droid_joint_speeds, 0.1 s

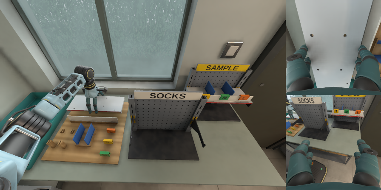R joints -44 1 96 138 -59 100 -140, 183 -401 267, 79 39 -48, 42 -90 -5, 112, tips 19 -66 131, 19 66 131, -19 66 131, -19 -66 131. L joints 51 43 -40 66 56 -96 17, 555 387 75, 0 0 -100, -99 -14 0, 112, tips 19 67 130, 19 -68 130, -19 -68 130, -19 67 130. Torso joints 808. Base. Head 11 44. Camera 134 16 613, 71 14 -69, 19 -98 0

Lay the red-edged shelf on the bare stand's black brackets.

[0.00, 0.01, 0.01, 0.00, 0.01, 0.00, 0.01, 0.00, 0.000, 0.000, 0.000, 0.000, 0.000, 0.000, 0.000, 0.000, 0.000, 0.000, 0.000, 0.000, -0.22, 0.57, 0.10, 1.02, 0.47, -0.29, 0.49, 0.07, 0.000, 0.000, 0.000, 0.000, 0.000, 0.000, 0.000, 0.000, 0.000, 0.000, 0.000, 0.000, -0.003, 0.000, 0.000, 0.00, 0.00, 0.00]
